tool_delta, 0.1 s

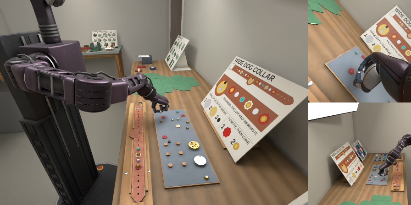R 19 415 659, 1 100 0, 96 -1 27, 3, tips 15 28 90, 16 49 91, 5 37 57, -8 34 51, -18 34 46. Camera 1339, -2 48 88, 100 4 0

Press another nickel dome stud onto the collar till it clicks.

R458464500501501501497t500503499i500498499m500500500r500500500l500499500
